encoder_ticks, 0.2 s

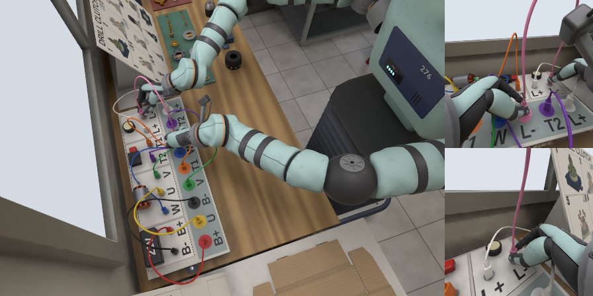R joints 85 51 -85 73 45 -58 157, 752 -240 60, 58 36 -73, 58 -81 6, 0, tips 13 31 105, 14 50 106, 6 37 53. L joints 98 17 -93 56 63 -35 123, 680 -133 65, 10 -66 -75, -98 -18 3, 1, tips 12 -28 105, 14 -47 106, 6 -38 53. Torso joints 183. Base. Camera 649 290 746, -11 -44 -89, -95 30 -3
3011,2629,1082,2877,2555,1389,3836,0,13,31,105,14,50,106,6,37,53,3167,2239,993,2680,2764,1655,3443,1,12,-28,105,14,-47,106,6,-38,53,183,0,0,2048

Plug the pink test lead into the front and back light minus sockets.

3011,2628,1081,2875,2555,1390,3835,0,16,55,93,18,24,94,6,37,53,3166,2236,993,2676,2764,1656,3442,0,16,-54,94,19,-22,93,6,-38,53,182,0,0,2048
